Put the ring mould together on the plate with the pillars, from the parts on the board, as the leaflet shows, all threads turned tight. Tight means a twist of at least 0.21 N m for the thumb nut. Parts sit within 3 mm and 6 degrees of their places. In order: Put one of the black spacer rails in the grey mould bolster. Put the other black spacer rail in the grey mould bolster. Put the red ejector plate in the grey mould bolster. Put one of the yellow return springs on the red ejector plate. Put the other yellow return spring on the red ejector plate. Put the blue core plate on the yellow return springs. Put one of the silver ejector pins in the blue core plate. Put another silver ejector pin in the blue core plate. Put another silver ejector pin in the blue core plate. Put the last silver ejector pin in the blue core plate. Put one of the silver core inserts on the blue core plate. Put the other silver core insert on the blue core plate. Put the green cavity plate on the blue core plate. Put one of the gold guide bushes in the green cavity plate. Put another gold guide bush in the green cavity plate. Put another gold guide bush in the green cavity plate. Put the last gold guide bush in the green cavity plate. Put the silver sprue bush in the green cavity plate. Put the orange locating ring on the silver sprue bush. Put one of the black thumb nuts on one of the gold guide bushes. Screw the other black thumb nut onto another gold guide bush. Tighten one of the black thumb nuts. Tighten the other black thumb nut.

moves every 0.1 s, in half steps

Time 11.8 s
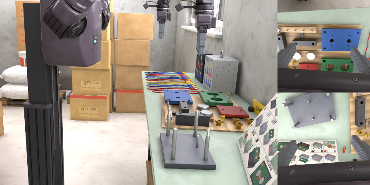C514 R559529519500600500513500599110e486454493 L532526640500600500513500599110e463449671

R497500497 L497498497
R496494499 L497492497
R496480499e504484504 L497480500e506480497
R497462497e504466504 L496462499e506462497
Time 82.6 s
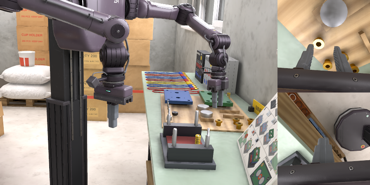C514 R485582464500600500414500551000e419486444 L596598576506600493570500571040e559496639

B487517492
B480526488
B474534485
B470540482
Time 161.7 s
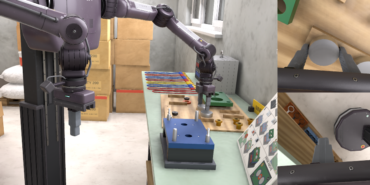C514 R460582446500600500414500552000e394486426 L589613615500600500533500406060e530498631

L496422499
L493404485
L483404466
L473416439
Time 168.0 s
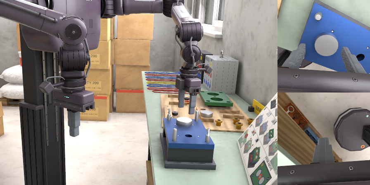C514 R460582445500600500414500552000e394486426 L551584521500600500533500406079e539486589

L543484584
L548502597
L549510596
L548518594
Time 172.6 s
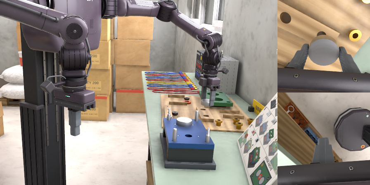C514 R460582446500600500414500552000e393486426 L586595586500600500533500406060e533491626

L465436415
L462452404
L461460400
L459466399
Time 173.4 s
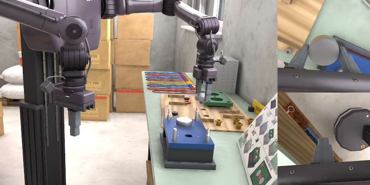C514 R460582446500600500414500552000e393485426 L570580544500600500533500406060e539485606

L458486397e505492412
L458492400e499488409
L458492400e493494407
L458496397499500499500e488504404
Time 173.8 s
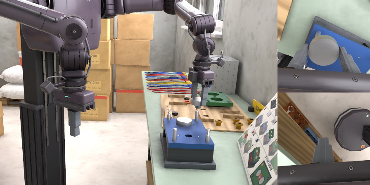C514 R460582445500600500414500552000e393486426 L561578521500600500533500406060e539483587

L458504400e479510398
L459510401
L461518406
L465530421
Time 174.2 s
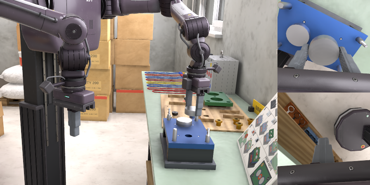C514 R460582445501600500414500552000e393486426 L552582499500600500533500406060e533487566

L474540441
L486540469
L494530492
L500514503
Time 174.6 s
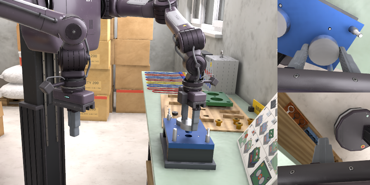C514 R460582445501600500414500552000e393486426 L548591489500600500533500406060e528493556

hold
hold
L497496503
L497496503
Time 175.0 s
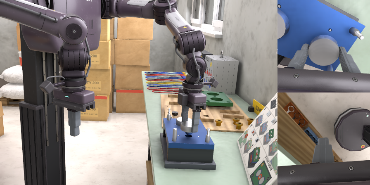C514 R460582445500600500414500552000e393486426 L549591490500600500533500406060e528494556

L497498506
L499498507
L499502507
L499504504
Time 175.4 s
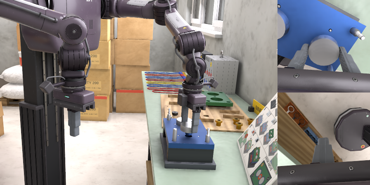C514 R460582445500600500414500552000e393486426 L549592490500600500533500406060e528494556

L497506503
L497506503
L499506504
L499504504
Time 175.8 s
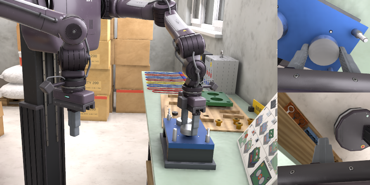C514 R460582445500600500414500552000e393486426 L549595490500600500533500406060e527496556

L497504503
L497506503
L497506503
L497504503
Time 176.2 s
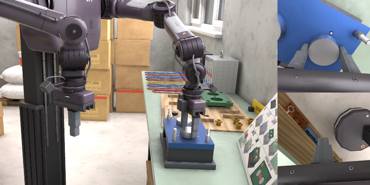C514 R460582445500600500414500552000e393486426 L549597490500600500533500406060e527497555

L497500503
hold
hold
L497498503500500500513
hold
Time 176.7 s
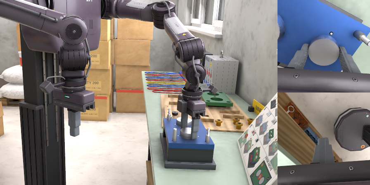C514 R460582445500600500414500552000e393486426 L549598490500600500533500406060e526498555

hold
hold
hold
hold
hold
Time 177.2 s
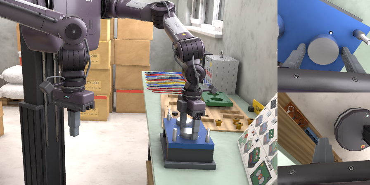C514 R460582445500600500414500552000e393486426 L548597490500600500533500406073e526498554

hold
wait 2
L499498507
L500498508
hold
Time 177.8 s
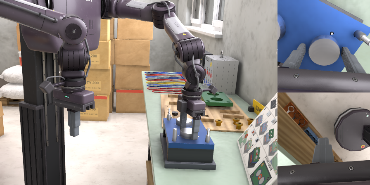C514 R460582445501600500414500552000e393486426 L549597490500600500533500406073e527497555

hold
hold
L497470506
L497440506
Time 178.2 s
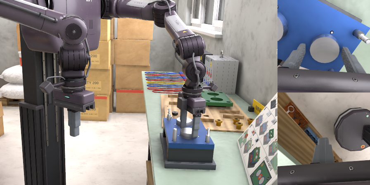C514 R460582445500600500414500552000e393486426 L549593490500600500533500406073e527496556

L504430513500502500500
L512440523500504500500
L526458542500510500500
L537474559500516500500
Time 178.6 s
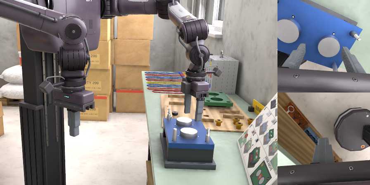C514 R460582445501600500414500552000e393486426 L553582496501600500528500404073e531488562

L540490562500516500500e519480541
L534500553500512500500
L524502541500508500500
L514502528500506500500
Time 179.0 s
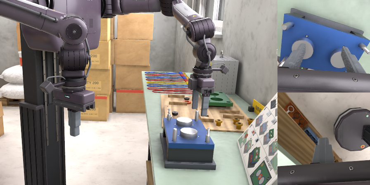C514 R460582446500600500414500552000e394485426 L560582506500600500520500402073e535485571

L506500514
hold
hold
hold
L499500504
